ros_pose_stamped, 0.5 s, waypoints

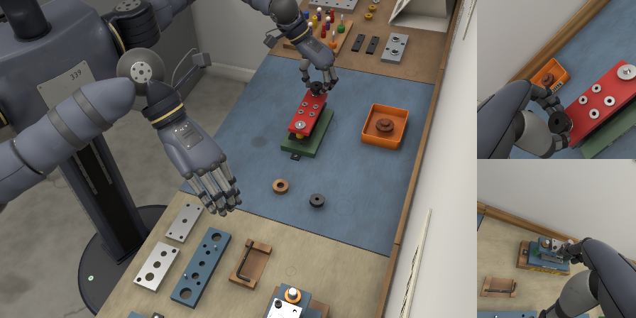R 573 37 312, 0 0 -100, 100 0 0, 96, tips 15 -12 123, 21 106 124, 4 106 125, -13 107 122, -28 104 102. L 391 535 116, -1 0 -100, -97 -24 1, 31, tips 15 -25 124, 24 -70 125, 6 -71 125, -10 -42 57, -22 -41 52. Camera 1002 -218 915, -54 40 -74, 68 73 -10
right_pose: {position: {x: 0.5728, y: 0.0371, z: 0.3124}, orientation: {x: -0.707, y: -0.707, z: 0.000, w: 0.000}}
right_gripper: {position: 0.0960}
right_thumb: {thumb_x: 0.0149, thumb_y: -0.0120, thumb_z: 0.1231}
right_index: {index_x: 0.0211, index_y: 0.1056, index_z: 0.1242}
right_middle: {middle_x: 0.0039, middle_y: 0.1063, middle_z: 0.1253}
right_ring: {ring_x: -0.0126, ring_y: 0.1067, ring_z: 0.1216}
right_little: {little_x: -0.0282, little_y: 0.1043, little_z: 0.1022}
left_pose: {position: {x: 0.3910, y: 0.5347, z: 0.1157}, orientation: {x: 0.786, y: -0.618, z: -0.002, w: 0.003}}
left_gripper: {position: 0.0307}
left_thumb: {thumb_x: 0.0151, thumb_y: -0.0245, thumb_z: 0.1244}
left_index: {index_x: 0.0236, index_y: -0.0697, index_z: 0.1255}
left_middle: {middle_x: 0.0061, middle_y: -0.0706, middle_z: 0.1253}
left_ring: {ring_x: -0.0102, ring_y: -0.0416, ring_z: 0.0567}
left_little: {little_x: -0.0218, little_y: -0.0414, little_z: 0.0516}

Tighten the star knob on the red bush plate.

right_pose: {position: {x: 0.5730, y: 0.0368, z: 0.3123}, orientation: {x: -0.707, y: -0.707, z: 0.000, w: 0.000}}
left_pose: {position: {x: 0.3919, y: 0.5347, z: 0.1155}, orientation: {x: 0.473, y: -0.881, z: -0.001, w: -0.001}}
left_gripper: {position: 0.0156}
left_thumb: {thumb_x: 0.0155, thumb_y: -0.0385, thumb_z: 0.1214}
left_index: {index_x: 0.0228, index_y: -0.0633, index_z: 0.1243}
left_middle: {middle_x: 0.0063, middle_y: -0.0641, middle_z: 0.1233}
left_ring: {ring_x: -0.0102, ring_y: -0.0436, ring_z: 0.0557}
left_little: {little_x: -0.0216, little_y: -0.0418, little_z: 0.0512}
